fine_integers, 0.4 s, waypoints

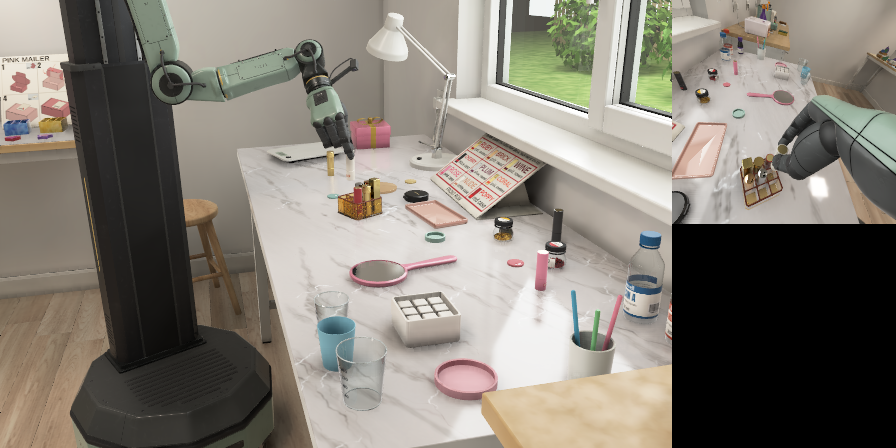R 435 350 166, 23 27 -93, 75 -66 -1, 5, tips 19 39 148, 21 72 150, 8 54 76, -14 51 68. Base. Camera 1695 -602 553, -76 55 -34, 59 80 -3
43516,34954,16554,-26822,-12161,-4928,511,1911,3865,14831,2122,7165,15001,809,5407,7565,-1376,5081,6783,0,0,0

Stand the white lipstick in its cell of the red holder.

43492,34952,12380,-26796,-12164,-4915,0,2135,5712,14243,2437,5284,14310,804,5354,7627,-1373,5076,6828,7,-3,0
